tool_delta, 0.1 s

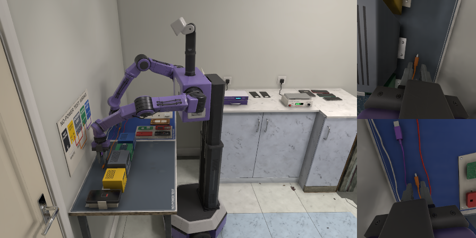R -444 900 1640, 1 98 17, 100 -1 -2, 22. L -447 901 1209, 0 98 -17, -100 0 0, 22. Base. Camera 944, 0 46 89, 100 0 0

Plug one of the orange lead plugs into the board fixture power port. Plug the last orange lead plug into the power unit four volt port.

R500500523501500500500 L500499522499500500500
